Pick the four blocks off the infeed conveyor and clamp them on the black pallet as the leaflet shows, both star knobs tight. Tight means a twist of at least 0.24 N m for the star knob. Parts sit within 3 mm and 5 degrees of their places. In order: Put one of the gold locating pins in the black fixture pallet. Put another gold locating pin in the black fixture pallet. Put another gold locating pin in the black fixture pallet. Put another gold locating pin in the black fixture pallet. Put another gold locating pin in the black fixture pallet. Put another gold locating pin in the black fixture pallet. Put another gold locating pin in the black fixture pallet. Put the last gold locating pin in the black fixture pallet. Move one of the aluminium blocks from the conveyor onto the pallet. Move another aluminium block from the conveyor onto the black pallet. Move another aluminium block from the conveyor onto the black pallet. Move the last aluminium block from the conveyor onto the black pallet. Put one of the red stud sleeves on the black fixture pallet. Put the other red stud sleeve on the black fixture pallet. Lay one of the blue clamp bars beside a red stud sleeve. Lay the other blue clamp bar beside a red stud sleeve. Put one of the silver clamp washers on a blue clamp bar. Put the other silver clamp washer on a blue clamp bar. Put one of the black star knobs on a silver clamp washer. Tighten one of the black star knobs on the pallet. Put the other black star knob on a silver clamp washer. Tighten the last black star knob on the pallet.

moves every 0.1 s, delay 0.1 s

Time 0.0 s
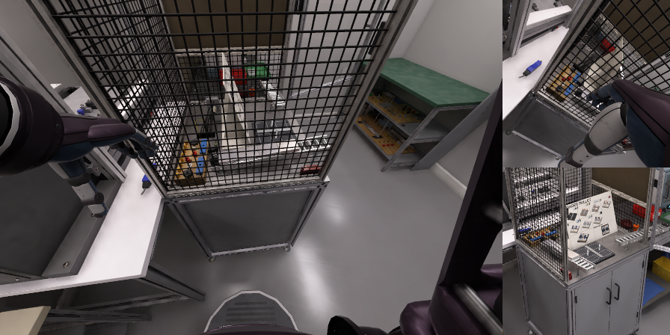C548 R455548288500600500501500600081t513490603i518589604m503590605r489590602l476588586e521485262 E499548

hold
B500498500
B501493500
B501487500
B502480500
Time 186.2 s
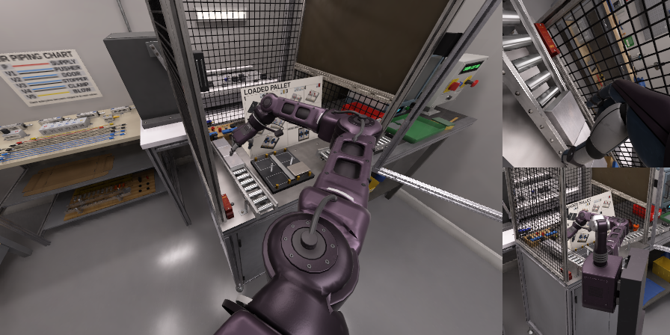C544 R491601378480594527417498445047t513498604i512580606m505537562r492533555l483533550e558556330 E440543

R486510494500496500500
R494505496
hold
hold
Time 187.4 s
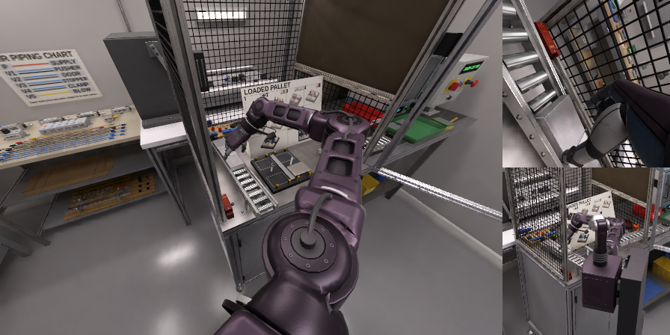C544 R487604377479594526419498442047t513498604i512580606m505537562r492533555l483533550e556556332 E440543

R498506500
R497512500
R498512500
R499511499
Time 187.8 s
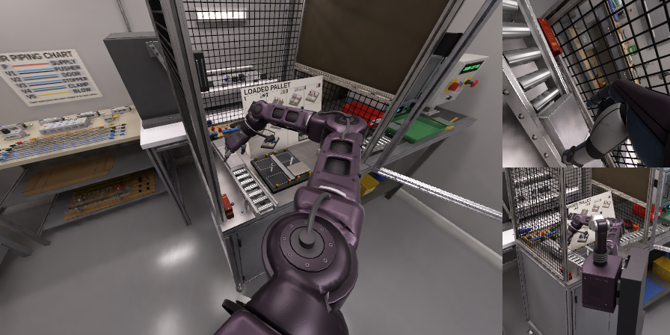C544 R486607377479594526419498442047t513498604i512580606m505537562r492533555l483533550e556557332 E440543

R499510499
R500508499
R500504499
hold
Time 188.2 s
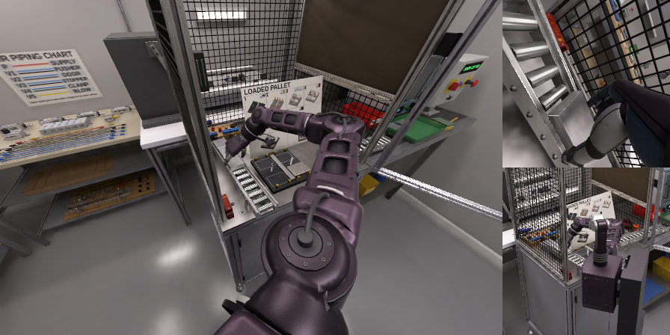C544 R487611377479594526419498442047t513498604i512580606m505537562r492533555l483533550e555557332 E440543

hold
Rt500506500i500497499
hold
Rt500506500i500496500
Rt500505500i500494500
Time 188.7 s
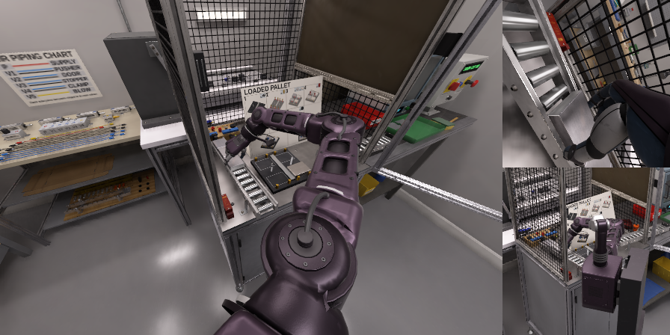C544 R487611377479594526419498442039t513504604i512576605m505537562r492533555l483533550e555557332 E440543

Rt500505500i500493500
Rt500506500
Rt501519499i502482499m500500498r500501498l500500498
Rt502531496i503470496m500500497r500500497
Rt502534494i503466494
Rt502535492i503465492m500500497r500500498l501500498
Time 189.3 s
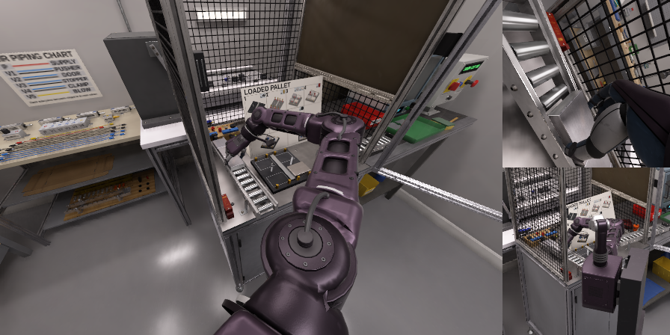C544 R487611377479594526419498442037t513506604i513573605m505537560r492534554l482533549e555557332 E440543

Ri503466493r500500498
Rm500500497r500500498l501500498
Rr500500498l500500498
R500493499
R502481498i505465492m500500498r499500498l500500498
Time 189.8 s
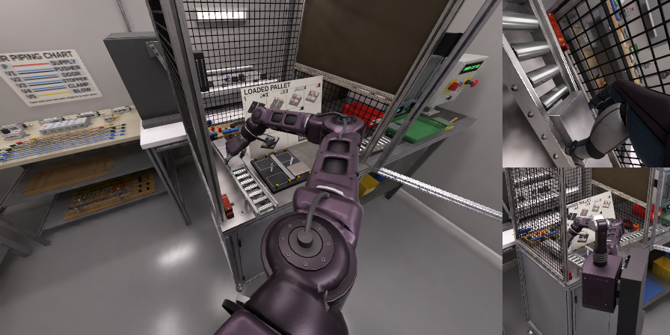C544 R487611377479594526419498442036t513507605i511573605m505537556r492534550l483533546e555557332 E440543

R511474499500502500500
R524475503501505500500
R528483503501510500500m500501498r500501499l500501499
R522492498501515500500
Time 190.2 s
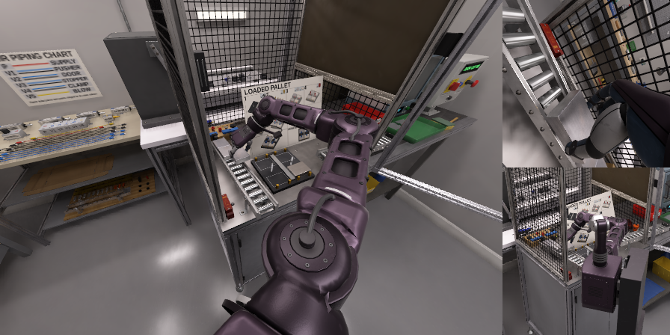C544 R495601378482594529414499449036t513507605i514573605m505537554r492534549l482533544e562555328 E440543

R516498493501518499500e523497483
R513499492501519499500
R513499492501518500500
R513500492501518500500i502465492r500501499l500501499
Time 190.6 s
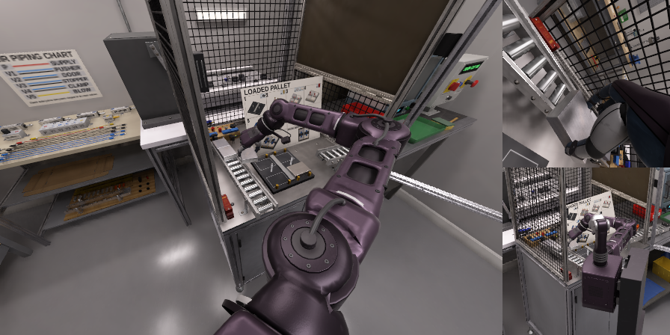C544 R501601376490594533404500471036t513507605i514573605m505538553r492534548l482534544e569554322 E440543

R513500493501519500500
R513499493501519499500
R512499493501519499500
R512500493502519500500
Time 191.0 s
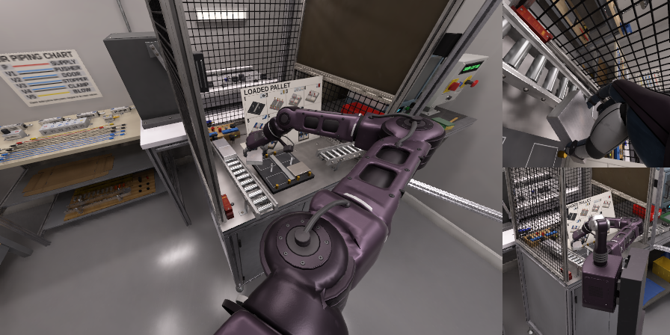C544 R508602373502593536400501503036t513507605i514573605m505538553r492535547l482535543e577548313 E440543

R512500493502518500500
R512499493501518499500t504534492r500501500
R512499493501519499500e505491490
R512500494501519500500
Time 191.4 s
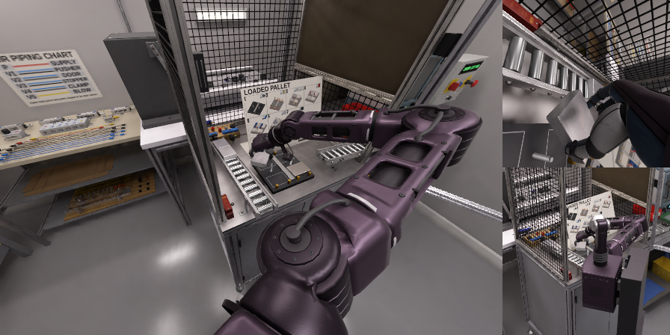C544 R515602370513592536405502530036t514507605i514573605m505538553r492536547l482535543e579541307 E440543

R512500494501519500500
R512500494501519499500
R512500493501519499500
R513500494501519500500
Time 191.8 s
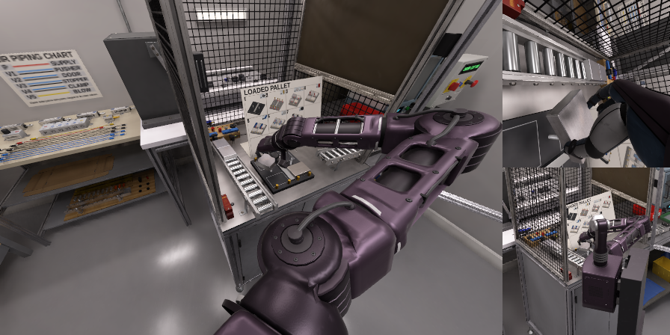C544 R520602368522592533415502553036t514507605i514573605m505538553r492536547l482535543e581542304 E440543

R513500494502519500500
R513501493502519499500
R512507494501518499500e501510500
R511519495500515499500e500513503
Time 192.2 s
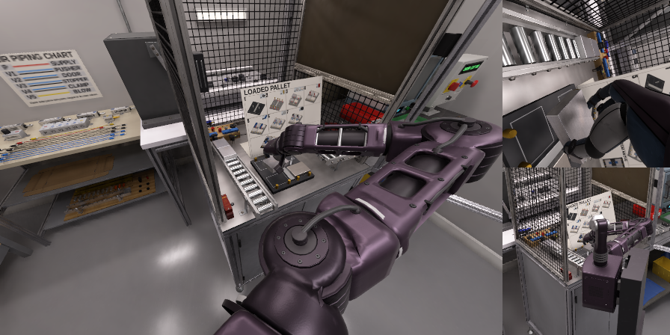C544 R527603365532591528434500575036t514507605i514573605m505538553r492536547l482535543e583544302 E440543

R507526496500510500500
R502526497
R499518498
R498507499500500499500
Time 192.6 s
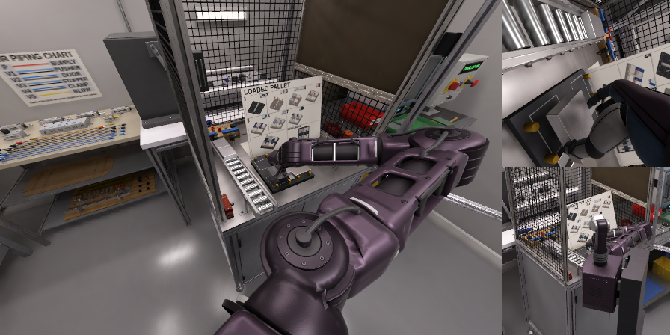C544 R530614364535591523444500583036t515507605i514573605m505538553r492536547l482535543e583549303 E440543

hold
R499499499
hold
R498502499
R497508500501502500500
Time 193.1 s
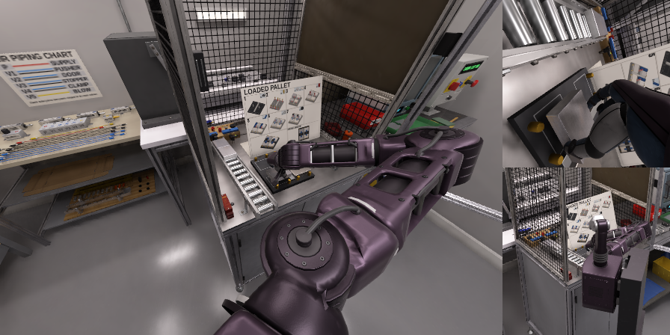C544 R530615364535591523444501583036t515507605i514573605m505538553r492536547l482535543e583549304 E440543

R497511500
R498510500501501499500
R500507499t501534492
R501504499
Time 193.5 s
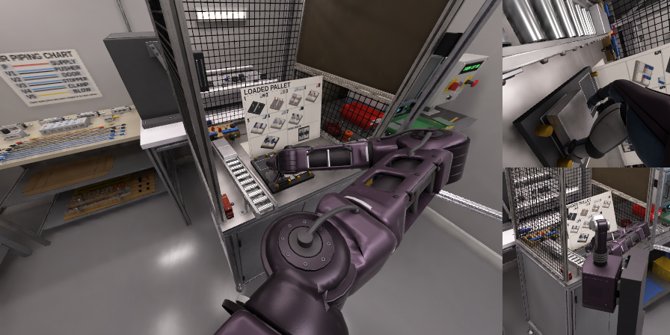C544 R529619364536590524445500584036t515507605i514573605m505538553r492536547l482535543e581551306 E440543

R501502499
R500502499
R499502499
hold
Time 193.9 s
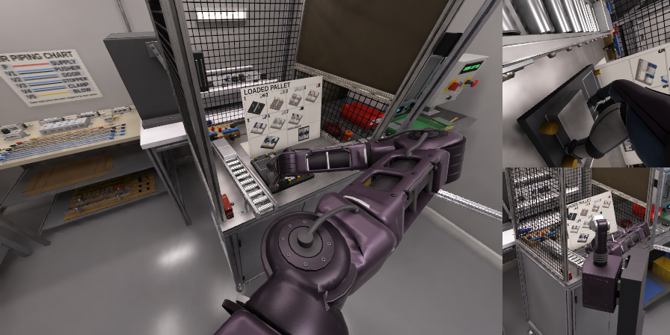C544 R530621364536590524445500584036t514507605i514573605m505538553r492536547l482535543e581552307 E440543

hold
Rt500518498i500482498
Rt501500500i500499500
Rt500498500i500502500
Rt501496500i501504500
Rt500490499i500509500m500499502r500500501l500500501
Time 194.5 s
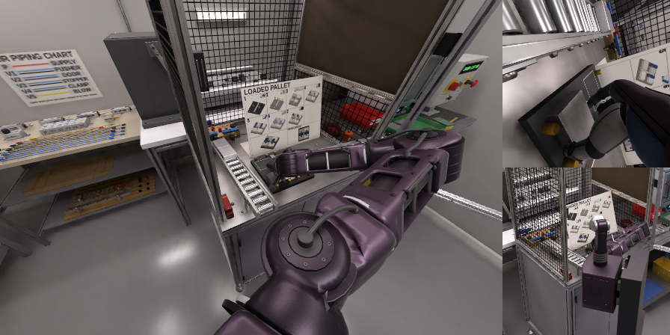C544 R530621364536590524445500584041t514503604i514576605m505538553r492536547l482535543e581552307 E440543

Rt499492500m500499506r500499504l501498502
Rt499496500i499501500m500498506r500499503l500498504
Rt499501500m500500506r500499505l500499503
Rm500500504r500499504l500500502
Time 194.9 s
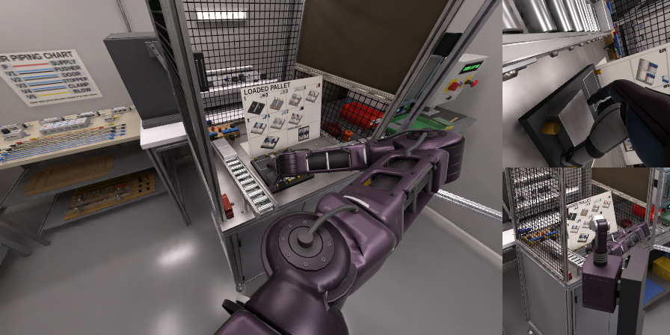C544 R530621364536590524445500584050t513496604i513582605m505536558r492535550l482533546e581552307 E440543

Rr500499504l500500501
R499499500m500500502l500500501
Rl500500501
R498491498l500500501
R497478496t500501500l501500502
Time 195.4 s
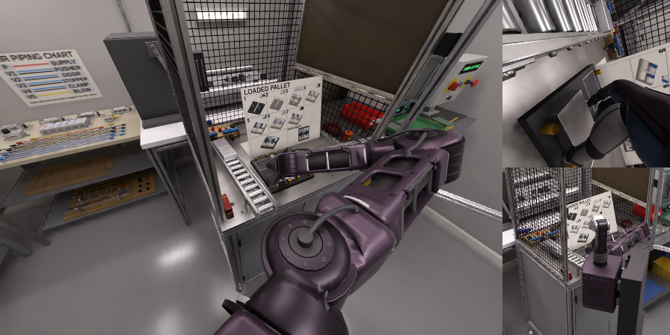C544 R530621364536590524445500584048t513498604i513580605m505536562r492534555l482533548e581551306 E440543

R493466493500499500500
R488458490500498500500e504491492
R482462494499494500500l500500501e502494497
R477476503497487500500
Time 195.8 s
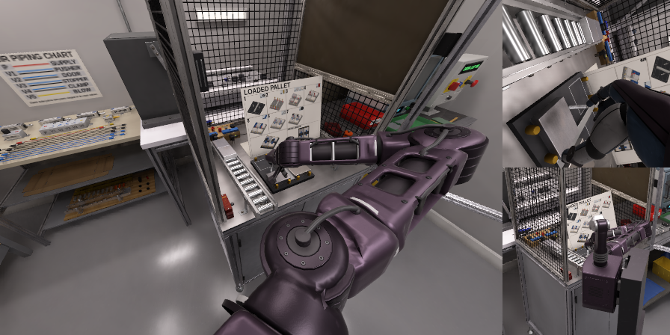C544 R527608362536590525444500583047t513499604i513580605m505536562r492534555l482533549e583548304 E440543

R476489510495483501500
R476495513495482501500
R477498514496482501500
R477498513496482502500
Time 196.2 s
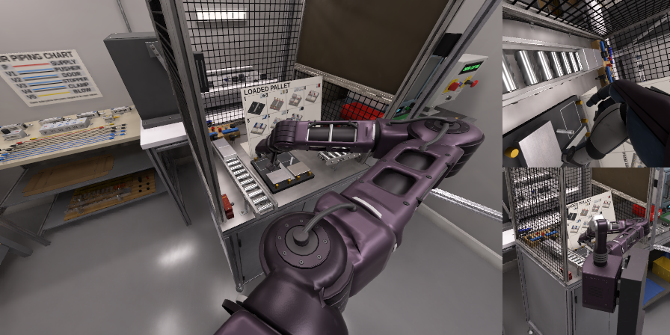C544 R517601365529592526427504568047t513499604i513580605m505536562r492534555l482533550e580546307 E440543

R478498513496482502500
R479498513496483501500
R479499513496483501500
R478499513496482501500
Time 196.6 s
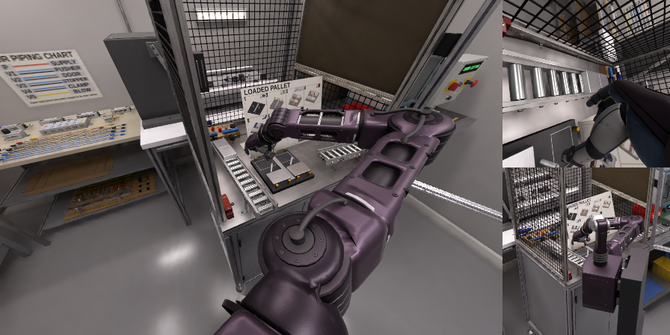C544 R508600372520594527411506546047t513499604i513580605m505536562r492534555l482533550e575546314 E440543

R478499513496482501500
R479499513496482502500
R479498513497482502500
R478498513497482501500
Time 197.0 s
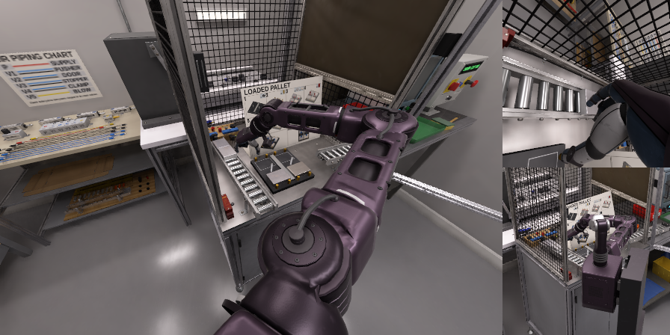C544 R498600379509597524402505517047t513499604i513580605m505536562r492534555l482533550e566551324 E440543

R477498514496482501500
R477499514496482501500
R475503517497483501500
R472508522497485501500
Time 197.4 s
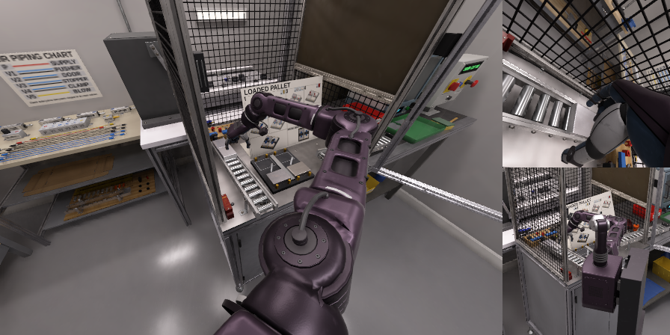C544 R488600385501598519401504489047t513499604i513580605m505536562r492534555l482533550e552556334 E440543

R473512522498489501500
R480513518500495500500
R489510511
R496504504
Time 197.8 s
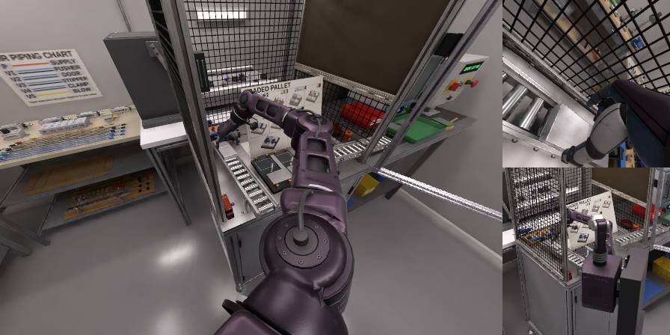C544 R478605394498599516403502476047t513499604i513580605m505536562r492534555l482533550e537561340 E440543

hold
R501499499500500500500
hold
hold
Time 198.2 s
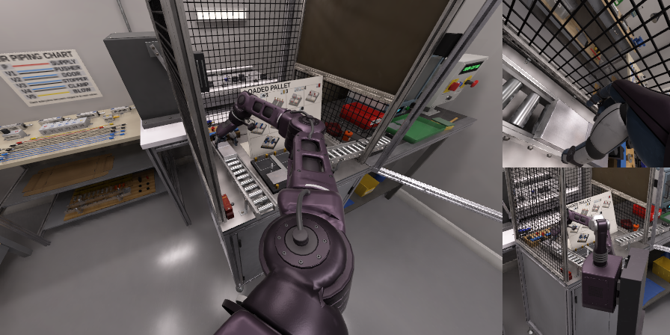C544 R478606395498599517403502476047t513499604i513580605m505536562r492534555l482533550e536561340 E440543

R501507500
R502515502500501500500
R501517501
R500514499
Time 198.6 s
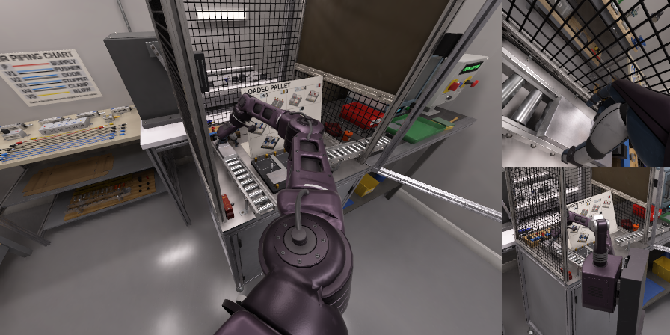C544 R478609396498599516403502476047t513499604i513580605m505536562r492534555l482533550e535562340 E440543

R500507498
R500502499
hold
hold
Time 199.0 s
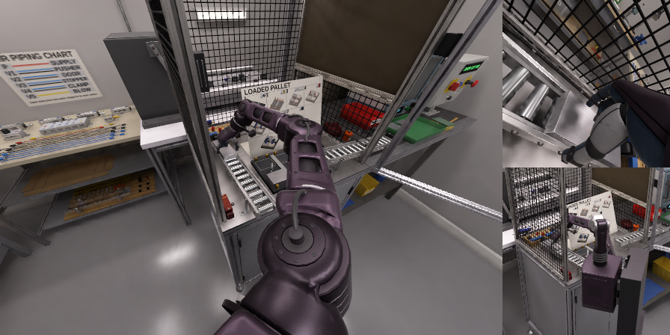C544 R479613396498599516403502477047t513499604i513580605m505536562r492534555l482533550e535563340 E440543

Rt500507500i500495500
hold
Ri500495500
Rt500505500i500501500
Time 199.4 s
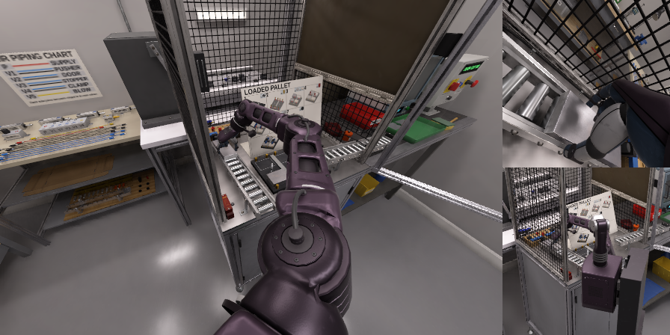C544 R478613396498599516403502477040t513504604i513577605m505536562r492534555l482533550e535563340 E440543

Rt500502500i500498500
Rt500514500i500485500m500500499r500500499l500500499
Rt501525497i502472497m500500497r500500498l500500498
Rt502534493i503464494r500500497
Rm500500497l501500498
Rt503534492m500500497r500500498l501500498
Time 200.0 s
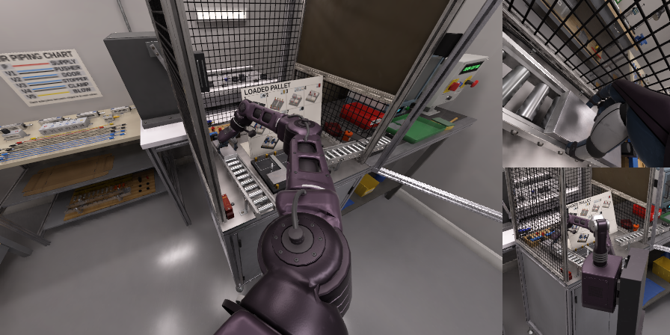C544 R479613396498599516403502476036t512507604i513575605m505536560r492534553l482533548e535563340 E440543

Ri503465493r500500498
Rm500500497r500500498l500500498
hold
Rm500500497r500500498l500500498
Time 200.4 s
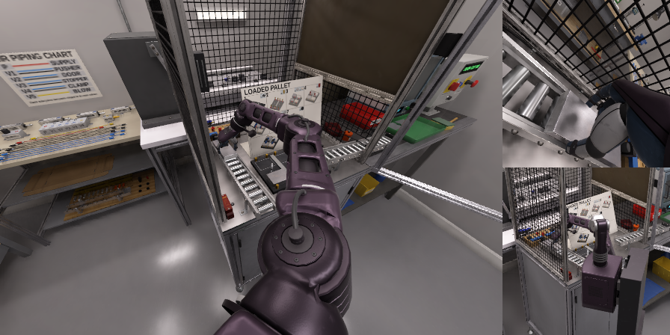C544 R479613396498599516403502477035t512508604i514575605m505536556r492534550l482533546e535563340 E440543

hold
R500493497
R501482495t504533492m500501499r499501499l500501499
R507472489501501500500
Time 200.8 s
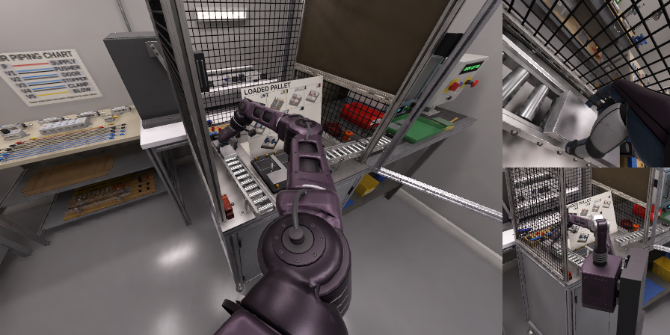C544 R479610395498599516403502476035t513508605i514575605m505537554r492534549l482533544e536562340 E440543

R516467481501503500500
R521472480500507500500
R520484487500512500500m500501499r500501499l500501499
R516494494501516500500
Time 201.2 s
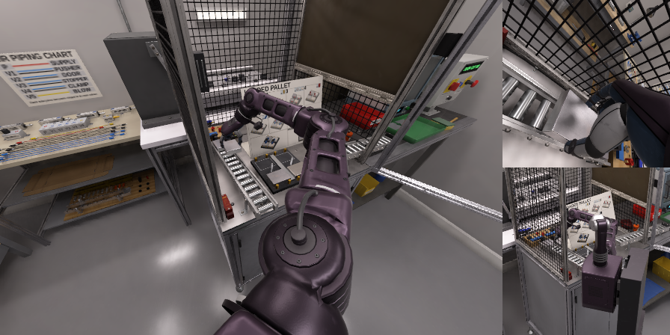C544 R485600389500598518401502484036t514508605i514575605m505537553r491534548l482534544e547558336 E440543

R514499497501517500500
R513500498501518500500
R513500499501518500500e516498492
R513500499501517500500
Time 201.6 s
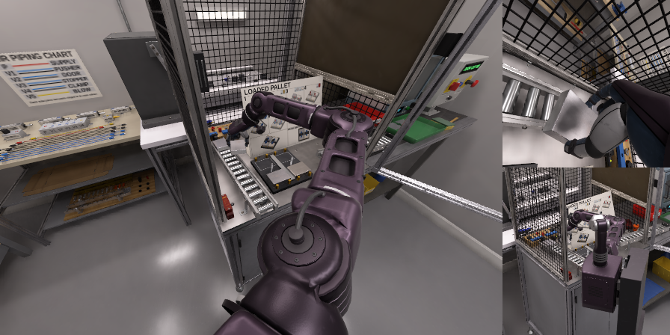C544 R493600388506598519401503514036t514508605i514575605m505538552r492535547l482535543e558554330 E440543

R512499499501517500500
R512500499501517499500
R511500499501518499500
R511500499501518500500
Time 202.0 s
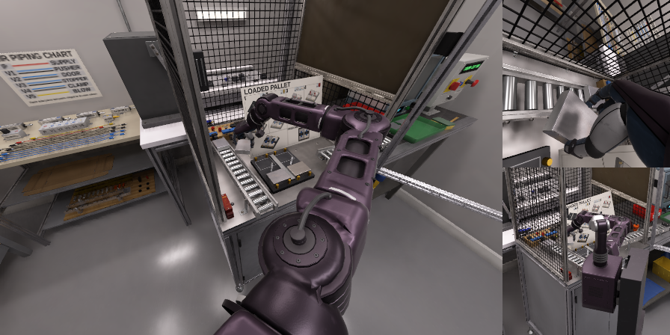C544 R498600388510598518407503536036t514508605i514575605m505538552r492535547l482535543e562552327 E440543

R512500499501517500500
R512500499501517499500
R512500499501518499500
R511500499501518500500
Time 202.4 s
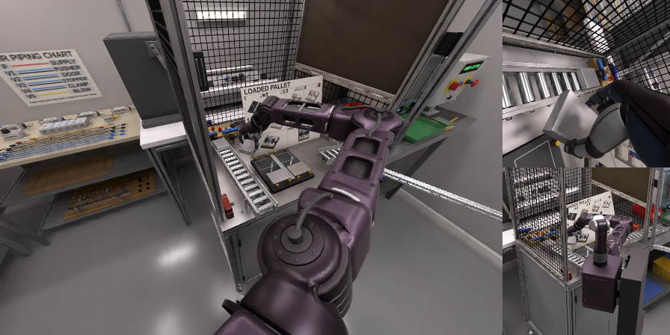C544 R504601388516597516422503563036t514508605i514575605m505538552r492535547l482535543e566549324 E440543

R511500499501518500500
R512500499501518499500
R512499500502517499500e503502498
R512500500502517500500
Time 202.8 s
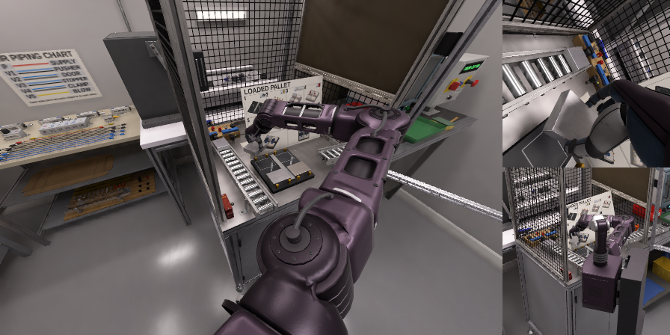C544 R510601388521597513442502581036t515508605i514575605m505538552r492535547l482535543e567549323 E440543

R512500499501518500500
R513501499501518499500
R513502499501517499500
R512509499501516499500
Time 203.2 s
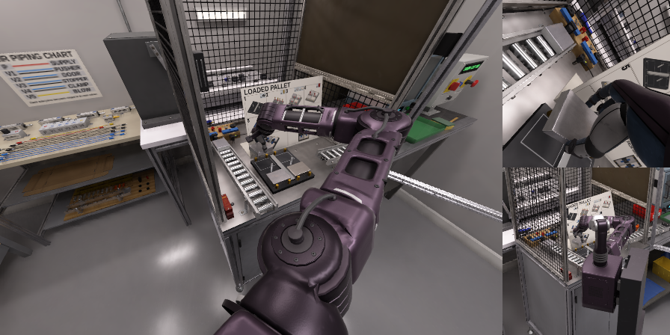C544 R515602388524597509462501593036t515508605i514575605m505538552r492535547l482535543e568549323 E440543

R510520500501513499500
R506526500500509500500
R502525499500504500500
R499517498
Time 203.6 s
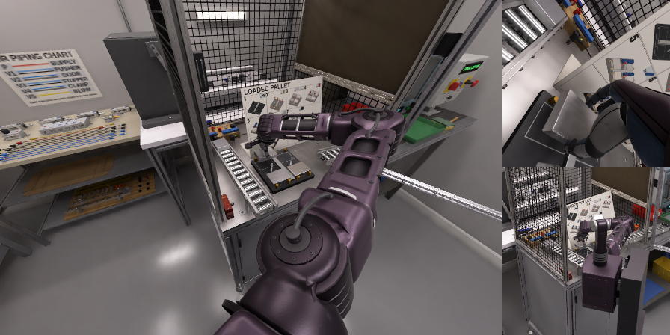C544 R519613388525597505479500598036t515508605i514575605m505538552r492535547l482535543e566550324 E440543

R499507498
hold
hold
R500504498501498500500
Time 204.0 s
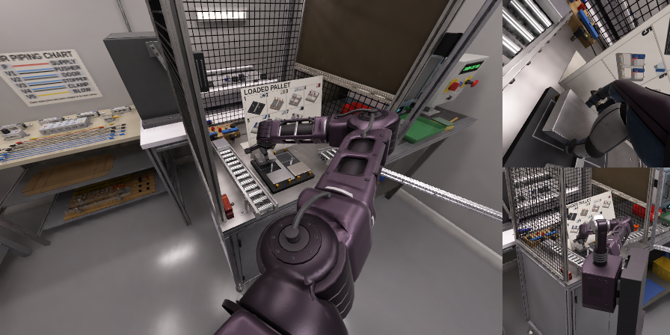C544 R519615388525597506479500598036t515508605i514575605m505538552r492535547l482535543e565550325 E440543

R501509497502497499500
R500510497
R499509498500499500500
R500506499
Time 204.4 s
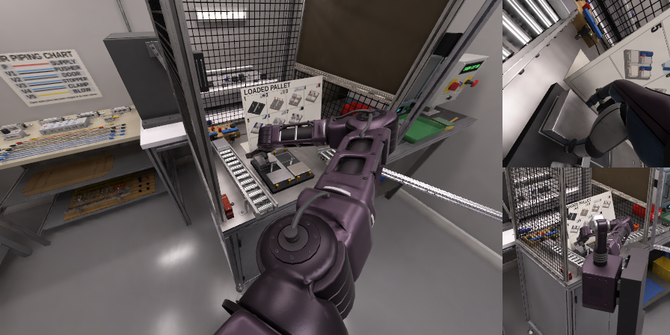C544 R519619387526596508476499597036t515508605i514575605m505538552r492535547l482535543e565551325 E440543

R500503500
R500502500
R500502499
R500501499
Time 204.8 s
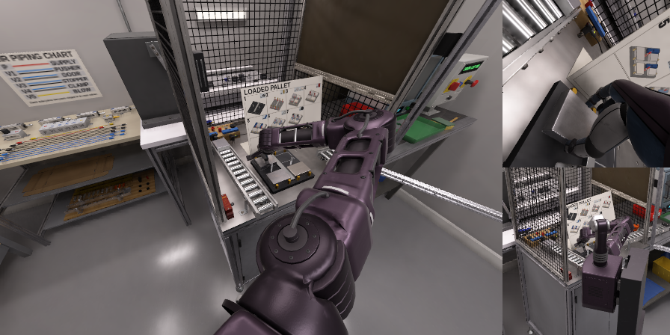C544 R520621388526596508476499597036t515508605i514575605m505538552r492535547l482535543e565551325 E440543

hold
hold
R499501499t501517498i500481499
Rt500499500i500499500
Rt500498500i500502500
